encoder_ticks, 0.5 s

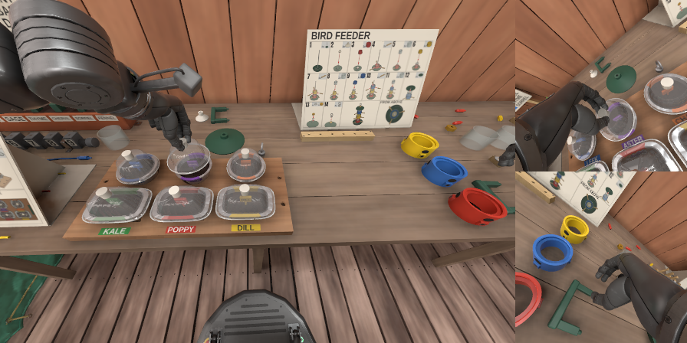R joints 120 95 -91 74 96 -71 -20, 423 -669 72, 0 0 -100, 100 -5 0, 28, tips 15 25 124, 24 68 125, 6 69 125, -10 40 66, -22 39 59. L joints 137 47 -103 122 82 -78 75, 480 150 136, 0 0 -100, -100 2 0, 9, tips 15 -34 124, 24 -58 125, 6 -58 125, -10 -43 56, -22 -42 51. Torso joints 162. Base. Camera 174 -6 395, 63 -3 -77, -4 -100 1
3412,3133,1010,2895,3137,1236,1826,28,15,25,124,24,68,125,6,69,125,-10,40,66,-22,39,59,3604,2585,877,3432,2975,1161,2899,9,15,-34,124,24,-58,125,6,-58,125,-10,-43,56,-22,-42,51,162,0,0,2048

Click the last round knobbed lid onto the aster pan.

3382,3159,970,2924,3155,1306,1819,28,15,24,124,24,68,125,6,69,125,-10,40,66,-21,39,59,3592,2585,865,3449,2951,1172,2920,0,17,-54,117,22,-47,120,6,-51,122,-11,-43,56,-21,-41,51,159,0,0,2048
